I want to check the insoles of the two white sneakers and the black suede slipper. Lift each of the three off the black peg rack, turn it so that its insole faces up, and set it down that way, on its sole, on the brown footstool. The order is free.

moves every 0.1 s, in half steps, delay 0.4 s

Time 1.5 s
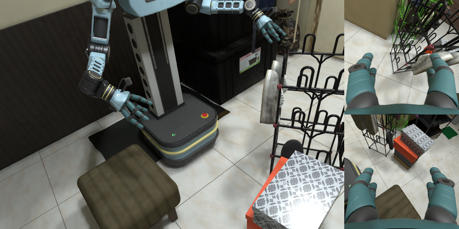C538 R452640430573567487501481402112t519434631i519566631m481566631r481434631e400606513 L615648564550560437443467424112t519566631i519434631m481434631r481566631e515602619

hold
R500502500 L500504500
R500512500e500512500 L500512500e500512500
R500526500e500528500 L500526500e500528500
R499542502e500544500 L499542502e499544502
R499554502e500552500 L499554502e500552500
R499564502e502556501 L499564502e501556498
R500564500e502556501 L500564500e501556498
R500560500e502556501 L500560500e501556498
R500556500e500554500 L500556500e501556498
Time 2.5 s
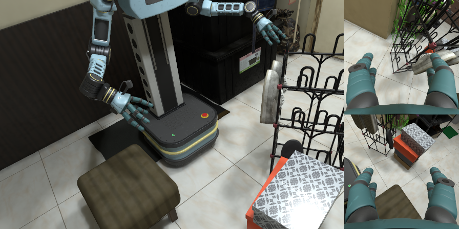C538 R452644430573567487501481402112t519434631i519566631m481566631r481434631e400612513 L615653564550560437443467424112t519566631i519434631m481434631r481566631e515608619

R500556500e500554500 L500556500e500554500
R500552500e500554500 L499552502e500554500
R499552502e500554500 L499552502e500554500
R499550502e500554500 L499550502e500554500
R499554502e500554500 L500554500e500554500
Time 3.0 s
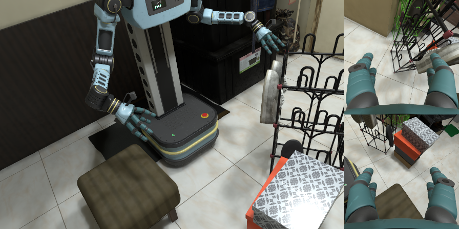C538 R452657430573567487501481402112t519434631i519566631m481566631r481434631e400623513 L615665564550560437443467424112t519566631i519434631m481434631r481566631e515619619

R500552500e500554500 L500552500e500554500
R500554500e500554500 L500554500e500554500
R500552500e500554500 L500552500e500554500
R500552500e500554500 L500552500e500554500
R500544500e497554500 L500544500e499552502
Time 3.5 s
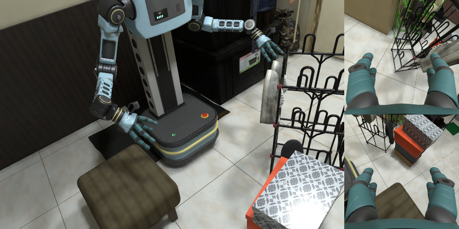C538 R452668430573567487501481402112t519434631i519566631m481566631r481434631e400635513 L615676565550560437443467424112t519566631i519434631m481434631r481566631e515630619

R500532500e497546500 L500534500e499544504
R499518502 Le499528504
hold
hold
hold
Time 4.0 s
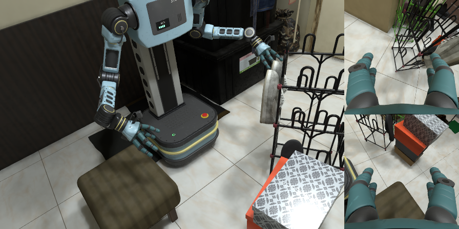C538 R452678430573567487501481402112t519434631i519566631m481566631r481434631e400643513 L615686564550560437443467424112t519566631i519434631m481434631r481566631e515639619

L488504489499498494500t500495500i500505500m500505500r500495500
L471510475498498489500t500492503i500512504m500512504r500488504
L450516456497496481500t500496500i500504500m500504500r500496500
R500500500 L436522438495494472500t500492502i500513503m500513503r500487503
L422526424494492467500t500483503i500527503m500527503r500473503
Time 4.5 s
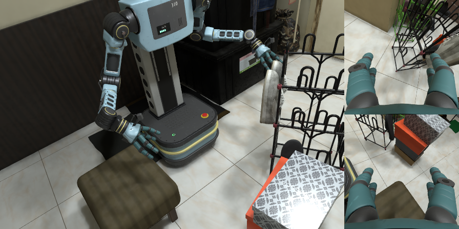C538 R452680430573567487501481402112t519434631i519566631m481566631r481434631e400647513 L615688564550560437443467424112t519566631i519434631m481434631r481566631e515643619

L413530415492488465500t500499500i500503500m500503500r500497500
L415532416492486470500t500507498i500490497m500490497r500510497e450482492
L421528418493482475500e515478552
L425534436495478487500t500506498e552482573
L432542455499472504500e519496525
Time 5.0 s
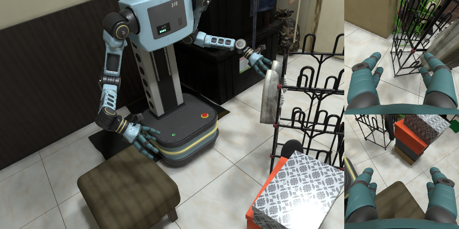C538 R452680430573567487501481402112t519434631i519566631m481566631r481434631e400647513 L602693551563546438441476423077t519550635i519456635m481456635r481544635e500643611

L442532454503468514500r500502499e474508465
L450514436512470518500e462518432
L453498416523476516500
L458488410531486512500
L465484417533494506500e514524449
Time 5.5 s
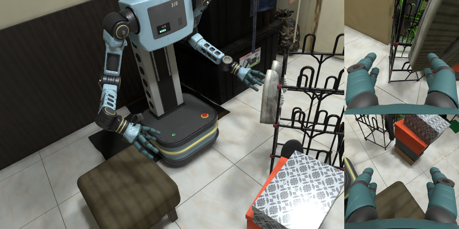C538 R452680430573567487501481402112t519434631i519566631m481566631r481434631e400647513 L588699538576539448453478414105t519561631i519440632m481440632r481560632e500641615

L474482433528500502500e520520460
L483486454520502499500e523516477
L493492475
hold
hold
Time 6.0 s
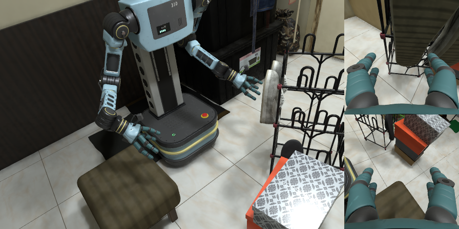C538 R452680430573567487501481402112t519434631i519566631m481566631r481434631e400647513 L580697522578552466465492407105t519561631i519439631m481439631r481561631e499645603

hold
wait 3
L500500503
hold
hold
hold
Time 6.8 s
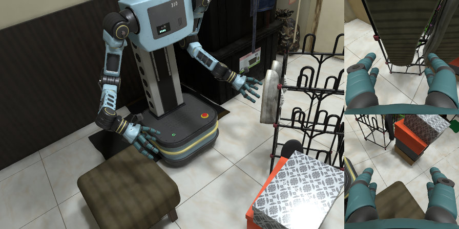C538 R452680430573567487501481402112t519434631i519566631m481566631r481434631e400647513 L579696519578553468464496407105t519561631i519439631m481439631r481561631e501647601

L515508496t500496500i500504500m500504500r500495500
L528518491
L544530482t500496500r500495500
L552536478t500496500i500504500m500504500r500495500
L559538475t500496500r500495500
L559538475t500496500i500504500m500504500r500495500
L554534479t500496500r500495500
L544528482499500502500t500496500i500503500m500503500r500495500
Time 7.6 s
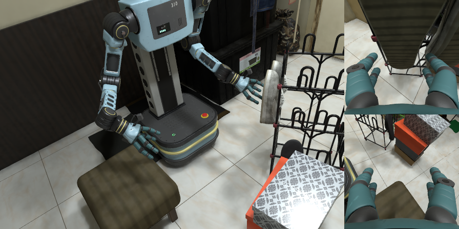C538 R452680430573567487501481402112t519434631i519566631m481566631r481434631e400647513 L585700516578553468464497407096t519556631i519444632m481444632r481555631e505649598

L528518488t500496500i500503500m500503500r500495500
Lt500496500i500503500m500503500r500495500
Lt500496500i500504500m500504500r500495500
L502500501t500496500i500498500r500495500
Lt500496500i500498500m500504500r500495500
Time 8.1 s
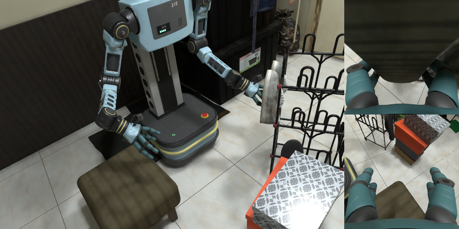C538 R452680430573567487501481402112t519434631i519566631m481566631r481434631e400647513 L595707512578553468464496407085t519550631i519448632m481448632r481548631e514652591

Lt500496500m500504500r500495500
Lt500496500m500499500r500501500
Lt500496500r500501500
Lt500496500
Li500507501m500507500r500492500
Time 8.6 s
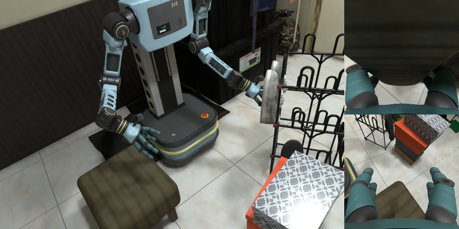C538 R452680430573567487501481402112t519434631i519566631m481566631r481434631e400647513 L595708512578553468464496407079t519543631i519447631m481452631r481544631e514652590

Lt500486499i500525501m500524499r500476498
Lt500476495i500541496m500539494r500461492
Rt500502501i500496501m500496501r500504501 L496492502t500473494i500540494m500543492r500458489
Rt500509503i500486504m500486504r500514504 L491480503t500473494i500536495
Rt500504501i500495502m500495502r500505502 L484464506
Rt500510502i500485503m500485503r500515503 L480448508
R502496504503500500500t500498499i500501499m500501499r500499499 L480442511
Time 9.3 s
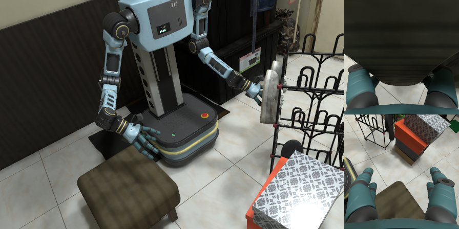C538 R452680430573567487501481402112t519434631i519566631m481566631r481434631e400647513 L595708512578553468464496407069t519540631i519455632m481454631r481542631e514652590

R505494506510500500500t500505501i500491501m500491501r500509501 L482440509
R514488512519502501500t500494498i500510497m500510497r500490497 L483440507
R519484518528502502500i500509497m500509497r500491497 L483438507
R527480524537504504500 L479442510
R535478527544504504500t500498499 L476450513
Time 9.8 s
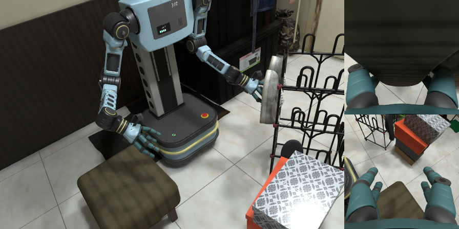C538 R452680431573567489501483402097t519441633i519554634m481554634r481446634e400647512 L592699513577555468464496407069t519540631i519455632m481455631r481542631e511651594

R540476530547506503500 L468458514
R542476534547506506500 L459466517501502498500
R545478536549508507500 L449476513506504495500
R547482538548508509500 L442486506511506491500
R551484538548508509500 L436496497517510485500
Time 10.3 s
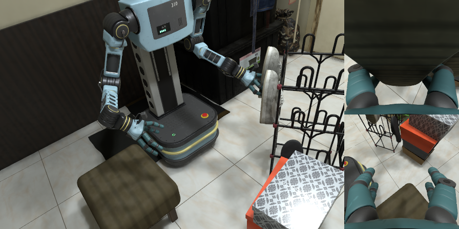C538 R458676435572570504498508400109t519437631i519563631m481563631r481437631e401647507 L587688515578554467464496407068t519540631i519455632m481454631r481542631e507649599

R553484539546508510500e518500471 L428500489521516483500
R556486542547510513500e511496471 L422506482525520478500
R557488544546510515500e500490468 L419512476525524474500
R561490545545512516500e506492470 L423518471524526473500
R563494546543512518500e514496473 L428524467521530470500
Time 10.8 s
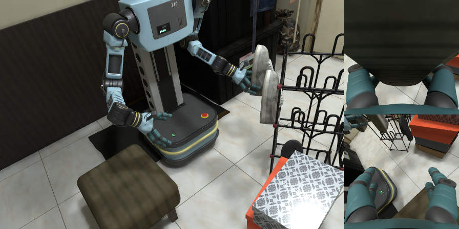C538 R468673443568569524491541409110t519437631i519563631m481563631r481437631e406647501 L576685516580551468459507409068t519540631i519455632m481454631r481542631e500646602

R565496547543514518500e515496471 L436530463519532469500
R566498548544514521500e523498474 L443534460516534470500
R568500550543514522500 L451536459512534469500
R572502550539514525500 L456538458509534470500
R571504549536512525500 L461536458507536469500
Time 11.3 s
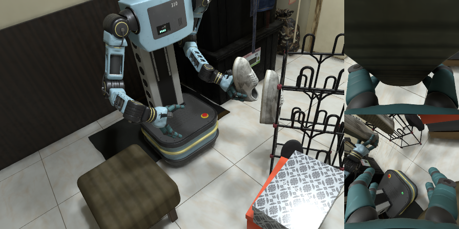C538 R481671453562567541477565428110t519437631i519563631m481563631r481437631e408646495 L560689509582541460447531421068t519540631i519455632m481454631r481542631e500646603

R567504547533512526500 L462534457507536469500
R557504540528510522500 L464530458506536467500
R546502532522508518500 L463528459503534468500
R533502523514506512500 L461522461500534466500
R517500514 L459518461498534467500
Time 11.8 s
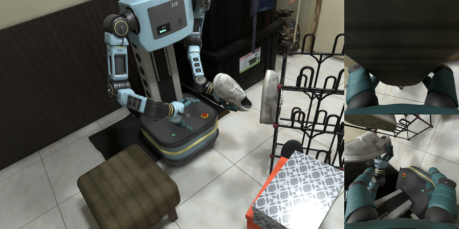C538 R495672463555563554459577451110t519437631i519563631m481563631r481437631e416647492 L551696500578525443439550438068t519540631i519455632m481454631r481542631e508649600

L457512463497532466500
L456508465497532466500
L458504466494530467500
L460502470495528469500
L467498474494524474500
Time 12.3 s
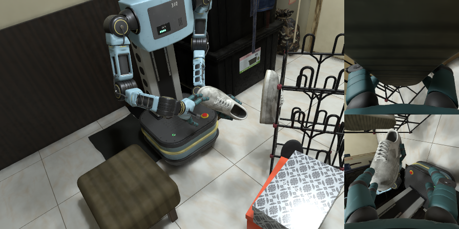C538 R501673467552563558450578461110t519437631i519563631m481563631r481437631e422648492 L542701491567507426441566453068t519540631i519455632m481454631r481542631e517652592

L474496482497518481500
L482496487496512488500
hold
hold
hold
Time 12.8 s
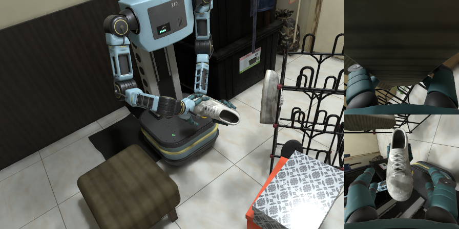C538 R501673467552562558450578461110t519437631i519563631m481563631r481437631e422648492 L534701485552490415450577461068t519540631i519455632m481454631r481542631e521653584

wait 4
R500498503 L500498500500500503500
hold
hold
hold
R508508510t500504500i500495500m500495500r500505500
R517520521
